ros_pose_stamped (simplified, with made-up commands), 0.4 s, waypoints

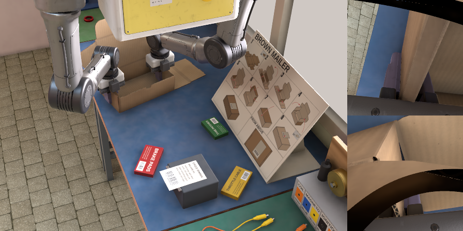R 401 -110 878, 2 0 -100, 16 -99 0, 3. L 334 100 887, 1 0 -100, 24 -97 0, 14. Base. Camera -941 333 1916, 71 -26 -66, -35 -94 0
right_pose: {position: {x: 0.4010, y: -0.1100, z: 0.8784}, orientation: {x: 0.997, y: 0.082, z: 0.010, w: 0.001}}
right_gripper: {position: 0.0034}
left_pose: {position: {x: 0.3343, y: 0.0998, z: 0.8871}, orientation: {x: 0.993, y: 0.119, z: 0.003, w: 0.001}}
left_gripper: {position: 0.0140}
base: {forward: 0.0000, left: 0.0000, turn_left: 0.000}

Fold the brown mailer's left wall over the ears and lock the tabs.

right_pose: {position: {x: 0.3981, y: -0.1091, z: 0.8760}, orientation: {x: 0.997, y: 0.081, z: 0.001, w: 0.001}}
right_gripper: {position: 0.0000}
left_pose: {position: {x: 0.3319, y: 0.0977, z: 0.8744}, orientation: {x: 0.994, y: 0.110, z: 0.001, w: -0.002}}
left_gripper: {position: 0.0123}
